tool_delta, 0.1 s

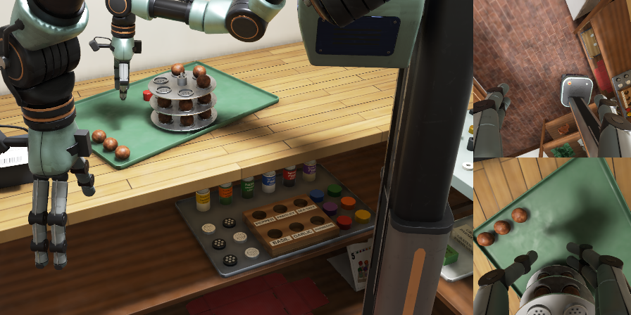R -304 645 1398, -11 99 -3, -21 0 98, 44, tips 0 -31 146, 12 30 147, -12 30 146. L -220 467 608, 0 100 0, 9 0 100, 126, tips 0 75 145, 12 -74 147, -12 -74 147. Base. Camera 1620, 0 52 85, 100 1 0

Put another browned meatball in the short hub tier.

R540460531498500509499t500500500i500500500m500499500 L499500500500500500500 B500500500
